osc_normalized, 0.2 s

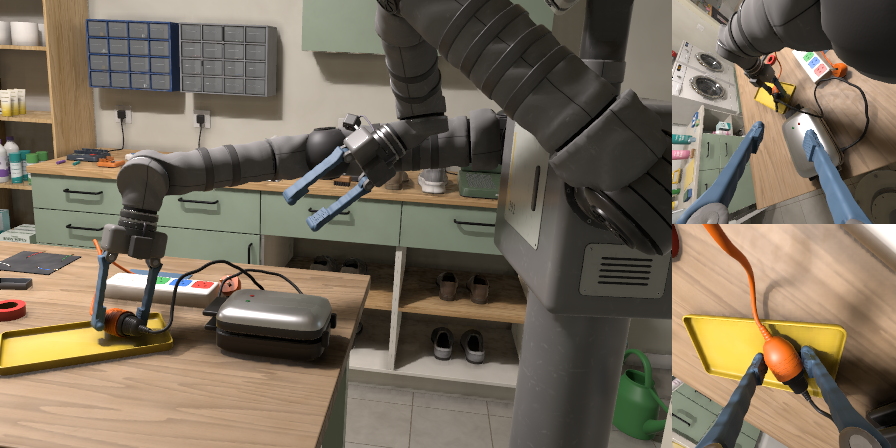R 740 -76 890, 13 28 -95, -79 -55 -27, 54. L 433 -125 1091, 76 13 -63, -50 -51 -70, 62. Camera 376 899 1341, 0 -97 -26, -100 -1 4

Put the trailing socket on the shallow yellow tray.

[-0.004, -0.005, 0.020, 0.000, 0.000, 0.000, 0.13, 0.000, 0.000, 0.000, 0.000, 0.000, 0.000, 0.01]
